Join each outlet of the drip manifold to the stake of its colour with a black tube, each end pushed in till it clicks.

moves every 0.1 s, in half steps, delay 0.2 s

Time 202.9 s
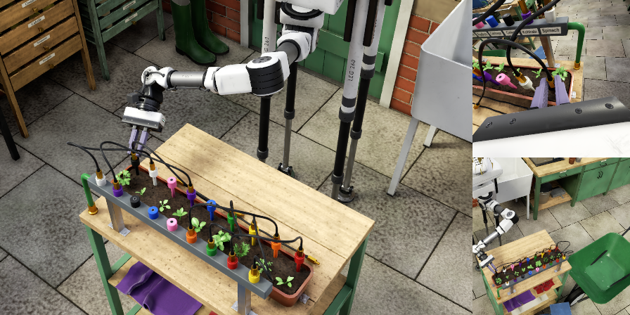C546 R423802549477551417403499526014e516742564

hold
hold
R500496504
R503486512
R510472522500502500500
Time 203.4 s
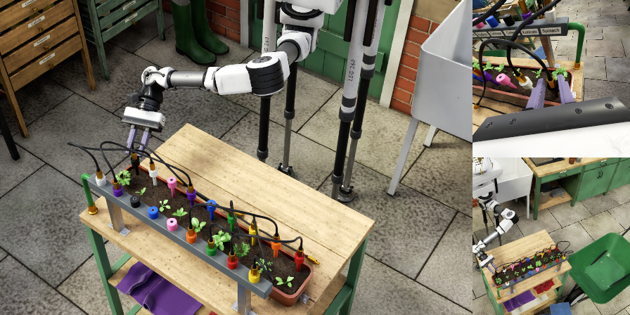C546 R424801549477551417403499526025e516742564

R518460531503506498500
R536452535510514494500e557474490
R555444531522526490500e602490476
R571442524529536486500e635518466
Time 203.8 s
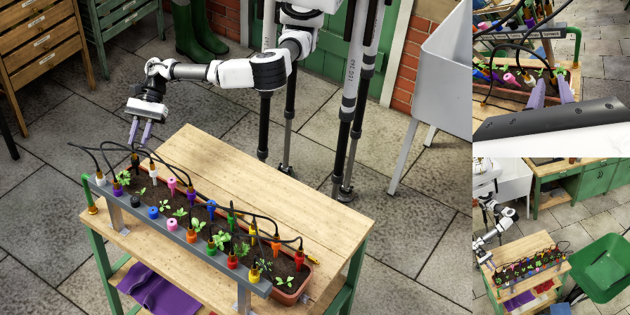C546 R427794555474554420405499530025e521737564

R579440521532542484500e647520475
R583442519533544481500e642512490
R584444518534544478500
R585456504532544475500
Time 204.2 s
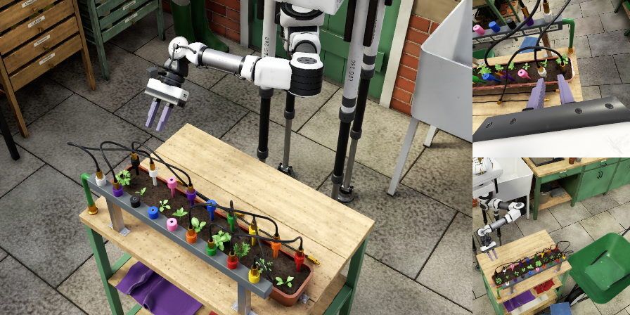C546 R442782560463572442416500554025e548739559

R584480482528544472500
R584498458526544469500
R587510447527546466500e563522510
R591514441524546465500
